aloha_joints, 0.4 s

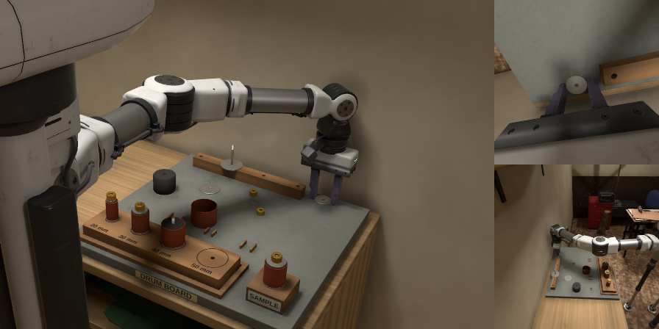R joints -12 88 94 56 90 85 136, 881 -183 836, 0 0 -100, 1 100 0, 38. Torso joints 628. Base. Camera -163 -486 1455, 80 38 -46, 46 -89 7
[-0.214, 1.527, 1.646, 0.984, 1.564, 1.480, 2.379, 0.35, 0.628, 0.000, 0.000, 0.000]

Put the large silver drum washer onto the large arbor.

[-0.236, 1.583, 1.620, 1.027, 1.535, 1.531, 2.360, 0.29, 0.628, 0.000, 0.000, 0.000]
